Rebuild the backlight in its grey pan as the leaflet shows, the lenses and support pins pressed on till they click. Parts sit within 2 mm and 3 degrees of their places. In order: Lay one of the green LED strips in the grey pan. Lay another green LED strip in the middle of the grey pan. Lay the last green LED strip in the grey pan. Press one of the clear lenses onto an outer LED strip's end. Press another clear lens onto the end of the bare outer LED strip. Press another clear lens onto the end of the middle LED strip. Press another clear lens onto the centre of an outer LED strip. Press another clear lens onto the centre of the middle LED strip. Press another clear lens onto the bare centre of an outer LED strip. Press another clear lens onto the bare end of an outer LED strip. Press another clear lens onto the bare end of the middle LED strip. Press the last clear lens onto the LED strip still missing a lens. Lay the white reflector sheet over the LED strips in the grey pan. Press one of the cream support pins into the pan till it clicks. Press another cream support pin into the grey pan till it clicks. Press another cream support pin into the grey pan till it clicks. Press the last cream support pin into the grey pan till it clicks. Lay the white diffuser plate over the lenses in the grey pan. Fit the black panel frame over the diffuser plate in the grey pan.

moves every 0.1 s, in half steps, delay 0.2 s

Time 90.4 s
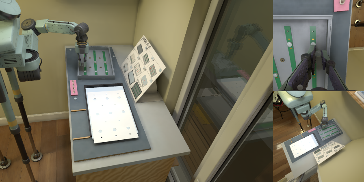C539 R434706569500600499402499482013e348663587

R496518586e490498497
R498530566e497514503
R500526537
hold
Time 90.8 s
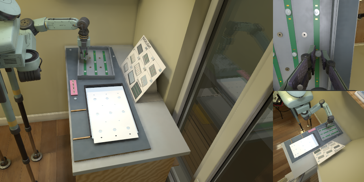C539 R433707591500600499402499482013e345663586

hold
R501500498502500501500
hold
R502504501
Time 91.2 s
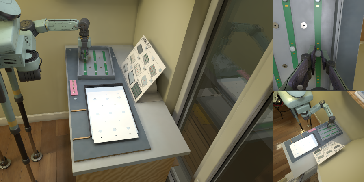C539 R433710595500600500402500482013e344665587

R502524501
R502546501
R502546501
R501532498
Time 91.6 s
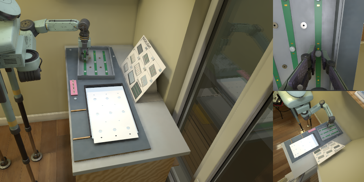C539 R433712596500600500402500482013e345666587

R501524498e496506501
R500526500
R500512500
R500496500
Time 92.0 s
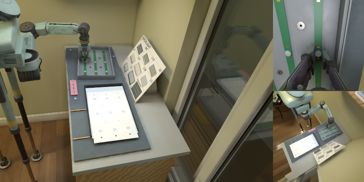C539 R433718596500600501402500481013e344669588

R500494500
hold
hold
hold
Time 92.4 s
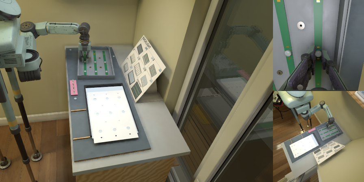C539 R433717596499600500402499482013e344668587

R500502500
R500504500500500500510
R500502500500500500508
hold
hold
